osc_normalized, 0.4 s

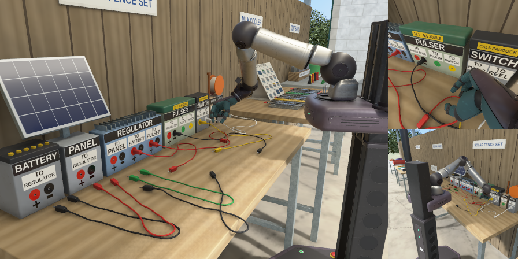R 505 -206 81, 12 57 -81, 97 -23 -1, 14, tips 15 26 124, 15 67 125, 6 44 74, -10 40 66, -21 39 60. Base. Camera 356 1156 425, 18 -94 -27, -98 -19 0

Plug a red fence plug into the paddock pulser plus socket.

[0.002, 0.065, -0.020, 0.013, -0.005, 0.458, 0.70, 0.000, 0.000, 0.000, 0.000, 0.000, 0.000, 0.000, 0.000, 0.000, 0.000, 0.000, 0.000, 0.000, 0.000, 0.000, 0.000, 0.000, 0.000]
